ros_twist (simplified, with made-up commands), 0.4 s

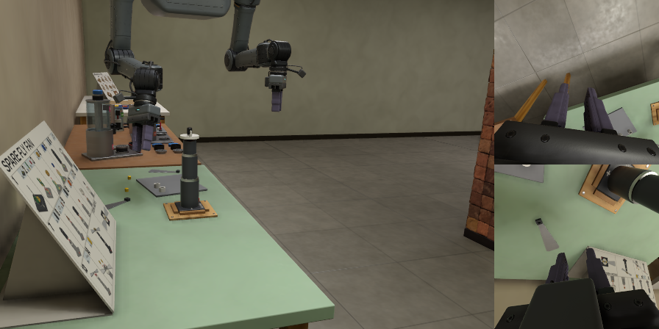R 379 -286 181, 32 -18 -93, 86 47 21, 31. L 263 257 274, -1 0 -100, 74 -67 0, 27. Base. Camera 1653 -607 438, -86 46 -23, 47 88 3

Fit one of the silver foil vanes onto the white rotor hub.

right_twist: {linear: {x: -0.076, y: -0.066, z: -0.210}, angular: {x: 0.31, y: 0.56, z: 0.06}}
right_gripper: {position: 0.031}
left_twist: {linear: {x: 0.000, y: 0.000, z: 0.000}, angular: {x: 0.00, y: 0.00, z: 0.00}}
left_gripper: {position: 0.027}
cmd_vel: {linear: {x: 0.000, y: 0.000}, angular: {z: 0.000}}
